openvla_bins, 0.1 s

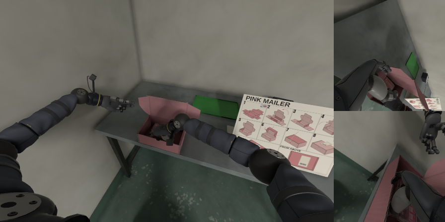R -36 170 699, 1 72 69, -93 -25 27, 78, tips 14 -1 124, 24 92 125, 6 92 125, -10 41 65, -21 40 59. L -196 -43 675, 99 12 0, 2 -13 -99, 59, tips 15 -12 125, 24 -85 125, 6 -86 125, -10 -40 65, -21 -39 59. Base. Head 17 41. Camera 600, 0 -76 -65

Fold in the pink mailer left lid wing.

128 128 128 128 128 128 201 128 128 128 128 128 128 128 128 128 128 128 128 128 128 128 126 127 132 142 127 129 167 128 128 128 128 128 128 128 128 128 128 128 128 128 128 128 128 128 128 128 128
